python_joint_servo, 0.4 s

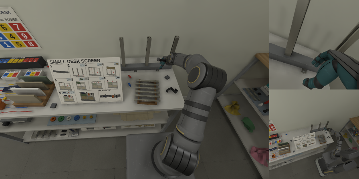R joints 30 44 23 83 -11 14 17, 655 -82 109, 15 27 -95, 94 -34 6, 44, tips 12 11 104, 17 67 105, 4 68 105. Torso joints 581. Base. Camera 13 154 694, 59 -4 -81, -6 -100 0
arm.servo_j([0.516, 0.769, 0.407, 1.442, -0.195, 0.242, 0.289])
arm.gripper.move(0.044)
arm.move_thumb(0.012, 0.011, 0.104)
arm.move_index(0.017, 0.067, 0.105)
arm.move_middle(0.004, 0.068, 0.105)
torso.move(0.581)
base.move(0.000, 0.000, 0.000)

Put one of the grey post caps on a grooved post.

arm.servo_j([0.606, 0.961, 0.566, 1.132, -0.263, 0.658, -0.079])
arm.gripper.move(0.045)
